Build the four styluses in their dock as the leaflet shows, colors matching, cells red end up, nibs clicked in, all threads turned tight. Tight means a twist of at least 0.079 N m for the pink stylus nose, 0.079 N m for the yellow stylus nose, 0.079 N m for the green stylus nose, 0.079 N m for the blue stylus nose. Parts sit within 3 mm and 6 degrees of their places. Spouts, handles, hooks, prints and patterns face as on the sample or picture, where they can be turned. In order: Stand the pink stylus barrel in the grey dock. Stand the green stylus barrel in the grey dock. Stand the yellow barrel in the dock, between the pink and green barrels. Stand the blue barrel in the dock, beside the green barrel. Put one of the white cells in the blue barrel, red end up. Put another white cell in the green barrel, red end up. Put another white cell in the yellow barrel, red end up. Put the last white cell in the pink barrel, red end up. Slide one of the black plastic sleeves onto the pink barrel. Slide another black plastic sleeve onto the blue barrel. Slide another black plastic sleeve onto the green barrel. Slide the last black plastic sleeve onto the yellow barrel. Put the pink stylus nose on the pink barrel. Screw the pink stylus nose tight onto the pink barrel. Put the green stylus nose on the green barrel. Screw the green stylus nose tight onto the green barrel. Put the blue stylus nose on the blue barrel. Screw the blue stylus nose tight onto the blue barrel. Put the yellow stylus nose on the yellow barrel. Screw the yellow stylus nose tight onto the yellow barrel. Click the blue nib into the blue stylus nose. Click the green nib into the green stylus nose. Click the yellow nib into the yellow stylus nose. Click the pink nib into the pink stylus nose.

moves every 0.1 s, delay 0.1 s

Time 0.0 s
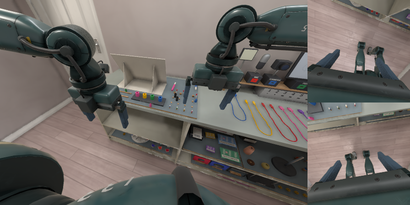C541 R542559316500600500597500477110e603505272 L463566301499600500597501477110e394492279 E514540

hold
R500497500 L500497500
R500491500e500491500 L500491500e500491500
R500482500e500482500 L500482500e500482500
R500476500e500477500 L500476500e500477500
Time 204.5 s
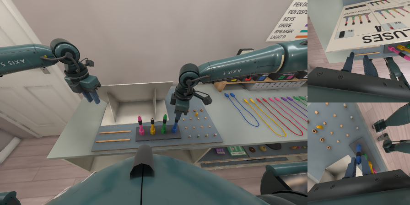C546 R528599323500600500467500406016e596518303 L432584331499600500596501472028e382524275 E496546

R500501500500554500500e496494500
R500501499500554500500
R500501499500554500500
R500501500500553500500
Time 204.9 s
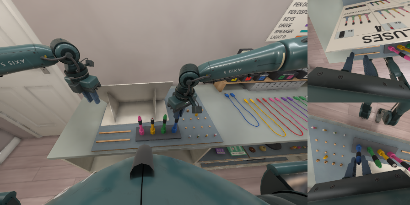C546 R528599323500600501406500467016e595516303 L432584331499600500596501472028e382524275 E496546

R500501500500554500500e496493500
R500501500500554500500
R500501500500554500500
R500501500499553500500
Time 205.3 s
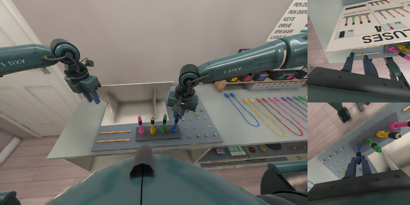C546 R528600323500600501406500535016e594514302 L432584331499600500596501472028e382524275 E496546

R500501500499554500500e496492499
R500500500500554500500
R500500500500551500510
R501500500500535500507
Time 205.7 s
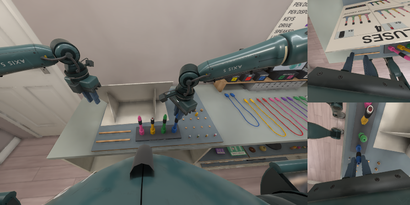C546 R528599323500600501469499595016e592510302 L432584331499600500596501472028e382524275 E496546

R500500501500516500500
R500500500500485500500
R500500500500460500500
R500500500500449500500
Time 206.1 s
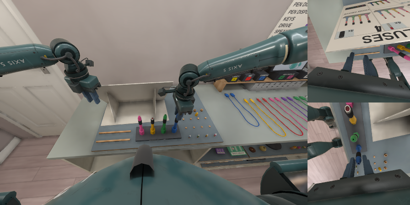C546 R528599323500600500481500598023e592510302 L432583331499600500596501472028e382524275 E496546

R500500500500446500500e501504501
R500500500500446500500
R500500500500446500500
R500500500500447500500
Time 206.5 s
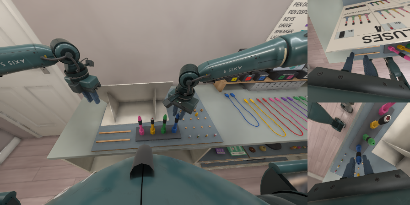C546 R528599323500600500417500556023e593513302 L432584331499600500596501472028e382524275 E496546

R500500500500446500500e502504500
R500500500500446500500
R500500500500447500500
R500500500500446500500e502504501
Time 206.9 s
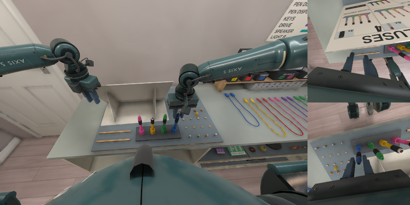C546 R528599323500600500402500481023e595515303 L432583331499600500596501472028e382524275 E496546

R500500500500446500500
R500500500500446500500
R500500500500447500500e502504500 L500501500
R500500500500446500500
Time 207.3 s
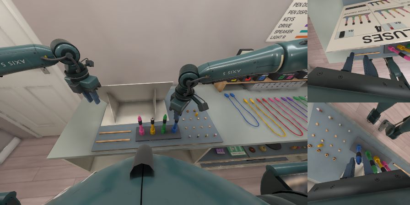C546 R528600323501600500454501411023e596518303 L432584331499600500596501472028e382524275 E496546

R500500500500447500500
R500500500500446500500e501503500
R500500500499446500500
R500500500499447500500
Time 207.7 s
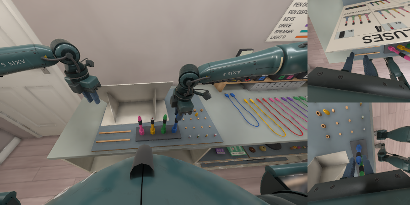C546 R528600323501600501522501403023e596519303 L432584331499600500596501472028e382524275 E496546

R500500500500446501500e502502499
R500500500500446501500
R500500500500446500500
R500500500500447500500
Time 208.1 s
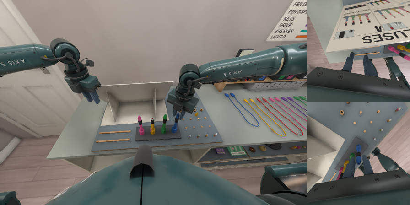C546 R528599323500600500590500457023e597521303 L432583331499600500596501472028e382524275 E496546

R500500500500446500500e501501500
R500500500500446500500
R500500500500447500500
R500500500500447500500e501502500
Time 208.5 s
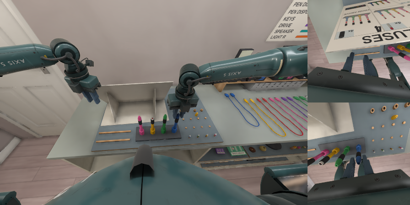C546 R528599323500600500597500525023e597522303 L432583331499600500596501472028e382524275 E496546

R500500500500449500497
R500500500500464500500
R500500500500481500497
R500500500500492500500
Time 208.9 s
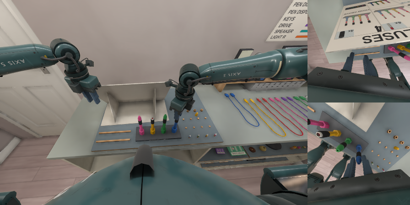C546 R528599323500600500559500581020e598523303 L432584331499600500596501472028e382524275 E496546

R500500500500498500497
hold
hold
hold
hold
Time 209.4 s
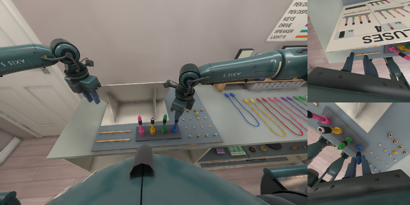C546 R528599323500600500553500585016e598524303 L432584331499600500596501472028e382524275 E496546

R500500500500522500500
R500500500500545500500e498495500
R500500500500553500500
R500500500500554499500
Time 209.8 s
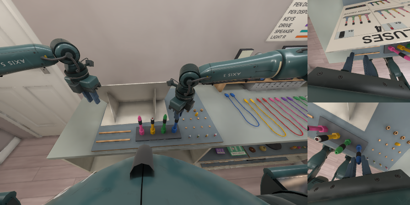C546 R528599323500600500583500556016e597522303 L432584331499600500596501472028e382524275 E496546

R500500500500554500500
R500500500500553500500e498497500
R500500500500553500500
R500500500500553500500
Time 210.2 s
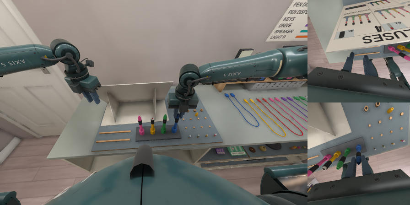C546 R528599323500600500599500489016e597522303 L432584331499600500596501472028e382524275 E496546

R500500500500553500500e497495500
R500500500500554500500
R500500500500554500500
R500500500500553500500
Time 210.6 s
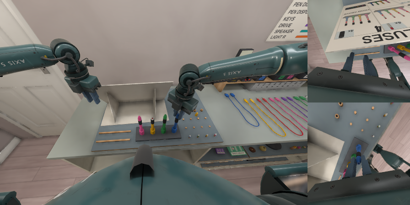C546 R528599323500600500554500416016e597520303 L432584331499600500596501472028e382524275 E496546

R500500500500554500500e497495500
R500500500500554500500
R500500500500553500500
R500500500500554500500
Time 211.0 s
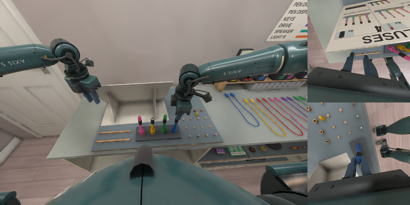C546 R528599323500600500487500401016e596518303 L432584331499600500596501472028e382524275 E496546

R500501500500554500500e496494500
R500501500500554500500
R500501500500553499500
R500501500500553500500
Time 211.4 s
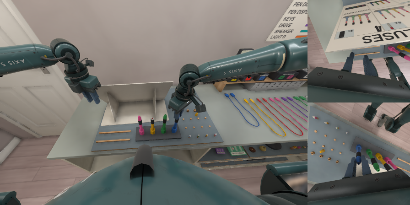C546 R528599323500600501419500441016e595516303 L432583331499600500596501472028e382524275 E496546

R500501500500553500500e497494500
R501501500500554500500
R500501500500553500500
R500501500500554500500
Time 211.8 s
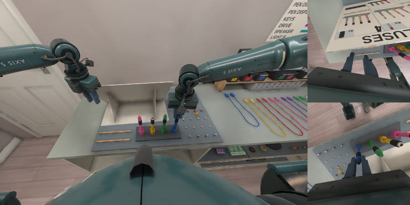C546 R528600323500600501403500526016e594514303 L432584331499600500596501472028e382524275 E496546

R500501500500553500500e497492499
R500501500500554500500
R500501500500553500500
R500501501500550500507
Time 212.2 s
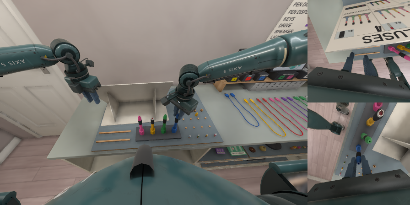C546 R528600323500600501443500582016e593512302 L432584331499600500596501472028e382524275 E496546

R500501500500536500500
R500500500
R500499500500485500500
R500499500500460500500e502503500
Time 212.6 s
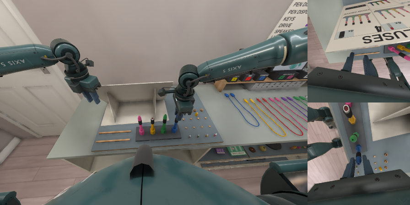C546 R528600323501600501488499599023e592511302 L432584331499600500596501472028e382524275 E496546

R500500500499449500500
R500500500500446500500
R500500501500446500500e504504500
R500500500500446500500
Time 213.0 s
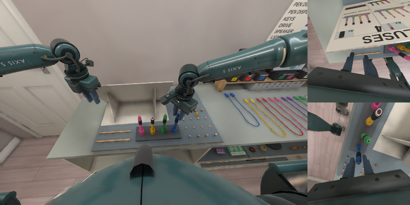C546 R528600323500600501424500564023e594513302 L432584331499600500596501472028e382524275 E496546

R500500500500447500500
R500500500500446500500
R500500500500446500500e502503500
R500500500500447500500
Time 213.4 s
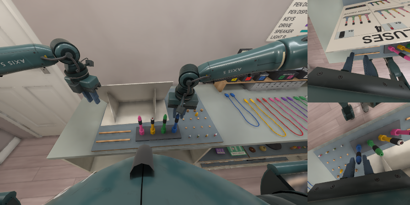C546 R528600323501600500400501500023e595516303 L432584331499600500596501472028e382524275 E496546

R500500500500447500500
R500500500500446500500e502504500
R500500500500446500500
R500500500500447500500
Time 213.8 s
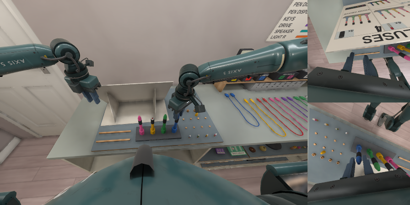C546 R528599323500600501430501429023e595517303 L432583331499600500596501472028e382524275 E496546

R500500500499447500500e500503501
R500500500500447500500
R500500500500446500500
R500500500500447500500
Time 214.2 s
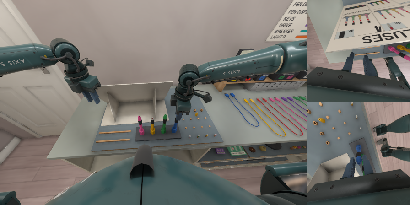C546 R528600323500600501503501400023e596519303 L432584331499600500596501472028e382524275 E496546

R500500500500447500500e501502500
R500500500500446500500
R500500500500446500500
R500500500499447500500e501502500
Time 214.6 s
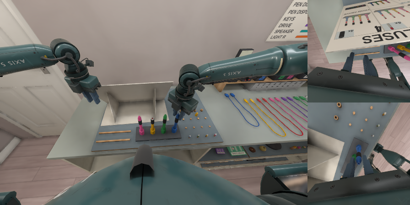C546 R528600323500600501574500432023e597521303 L432584331499600500596501472028e382524275 E496546

R500500500500447500500
R500500500500446500500
R500500500500447500500e501501500
R500500500500446500500
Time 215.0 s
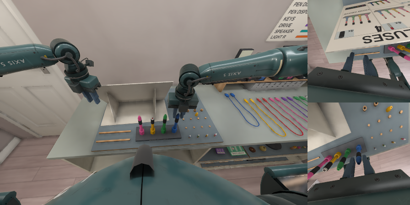C546 R528599323500600500600500505023e597522303 L432583331499600500596501472028e382524275 E496546

R500500500500446500500
R500500500500449500497
R500500500500465500500
R500500500500481500497e499498500
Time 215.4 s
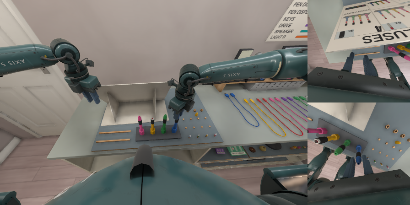C546 R528600323500600500567500574020e598524303 L432584331499600500596501472028e382524275 E496546

R500500500500492500500
R500500500500498500497
hold
hold
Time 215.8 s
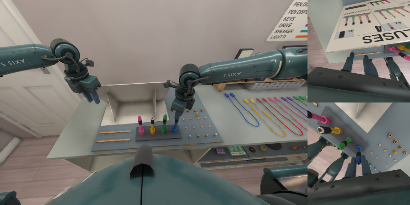C546 R528599323500600500553500585016e598523303 L432584331499600500596501472028e382524275 E496546

hold
hold
R500500500500522500500
R500500500500544500500
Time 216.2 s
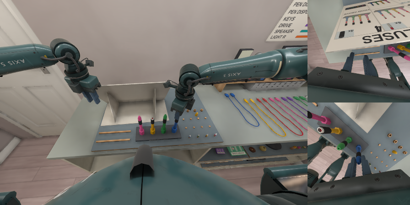C546 R528599323500600500556500583016e598523303 L432584331499600500596501472028e382524275 E496546

R500500500500554500500e499497500
R500500500500554500500
R500500500500554500500
R500500500500554500500e498496500
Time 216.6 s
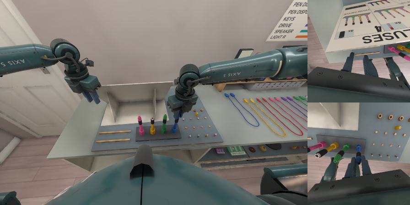C546 R528600323500600501596500529016e597522303 L432584331499600500596501472028e382524275 E496546

R500500500500554500500
R500500500500553500500
R500500500500554500500e498496500
R500500500500554500500
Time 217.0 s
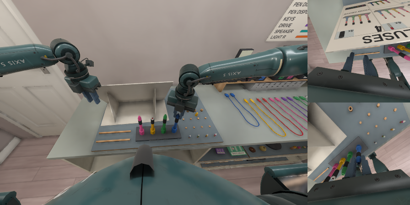C546 R528600323500600500588500452016e597521303 L432584331499600500596501472028e382524275 E496546

R500500500500554500500
R500500500500553500500e498496500
R500500500500553500500
R500500500500554500500
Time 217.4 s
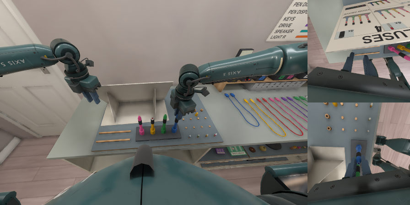C546 R528600323500600500517500401016e596519303 L432584331499600500596501472028e382524275 E496546

R500500500500554500500e498496500
R500501500500554500500
R500501500500553500500
R500501500500553500500e499495499
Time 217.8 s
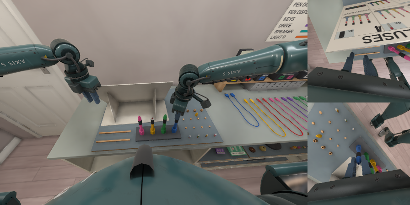C546 R528600323500600500449500414016e596518303 L432584331499600500596501472028e382524275 E496546

R500501500500553500500
R500501500500554499500
R500501500500553500500
R500501500500554500500e498493499
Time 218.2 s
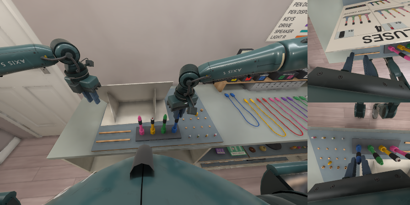C546 R528600323500600500401500486016e595516303 L432584331499600500596501472028e382524275 E496546

R500501500500554500500
R500501500500554500500
R500501500500554500500
R500501500500554500500e495493500
